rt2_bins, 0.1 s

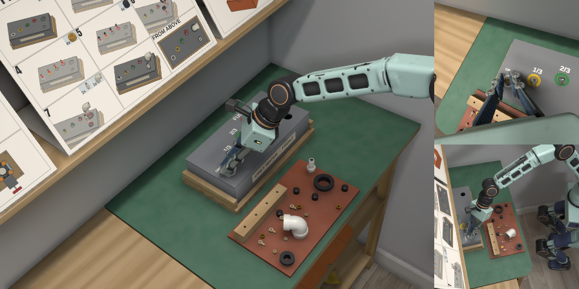R 612 339 921, 29 45 -85, 84 -54 1, 17. Base. Camera -160 704 1871, 64 -28 -71, -49 -87 -10

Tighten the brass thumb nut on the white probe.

0 128 128 128 128 128 136 255 128 128 128
